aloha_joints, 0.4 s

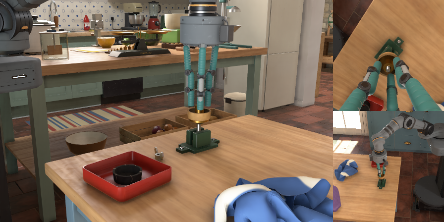R joints -22 -14 50 61 -24 83 33, 588 333 116, -1 0 -100, 36 93 0, 30. Torso joints 705. Base. Camera 1077 -346 314, -64 73 -26, 75 66 0
[-0.384, -0.237, 0.868, 1.064, -0.411, 1.442, 0.570, 0.24, 0.705, 0.000, 0.000, 0.000]

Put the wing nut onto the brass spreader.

[-0.316, -0.270, 0.727, 1.218, -0.404, 1.424, 0.438, 0.31, 0.705, 0.000, 0.000, 0.000]
